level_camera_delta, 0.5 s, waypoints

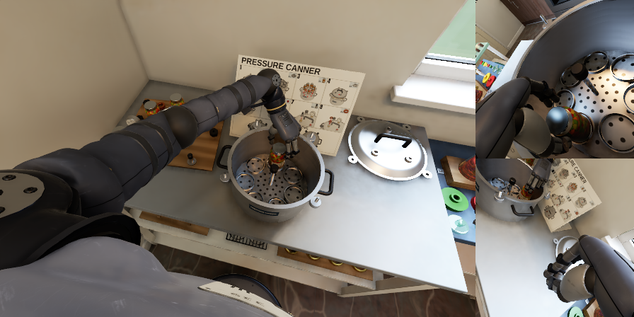R 487 441 142, -1 100 -1, -42 0 91, 0, tips 14 41 123, 23 49 125, 6 50 125, -10 42 60, -21 40 54. L 140 615 444, -1 100 0, -64 0 77, 58, tips 15 -10 125, 24 -83 126, 6 -83 126, -10 -40 64, -21 -39 59. Base. Head 25 57. Camera 724, 0 84 55, 100 0 0

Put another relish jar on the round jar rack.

R500500500500500500501t501502499i499498500m500498499r500500500l500500500 L488444501500494500501t500500500i500500500m500500500r500500502l500500500 B500500500
